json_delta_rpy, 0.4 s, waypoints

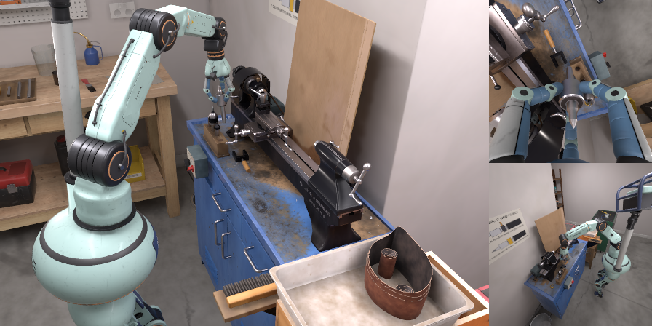R 454 396 1102, 8 -4 -100, -52 85 -7, 32, tips 0 -21 145, 20 12 146, -23 15 145. Base. Camera -34 -1054 1755, 32 79 -52, 93 -37 0

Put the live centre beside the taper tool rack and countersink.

{"arm": {"position": {"x": 1.5, "y": 22.4, "z": -59.5}, "rotation": {"roll": 7.9, "pitch": 1.1, "yaw": -1.8}, "grip": 0.12, "thumb": {"thumb_x": 0.0, "thumb_y": 25.7, "thumb_z": -14.8}, "index": {"index_x": -39.1, "index_y": -18.8, "index_z": -31.0}, "middle": {"middle_x": 39.9, "middle_y": -20.1, "middle_z": -29.0}}}
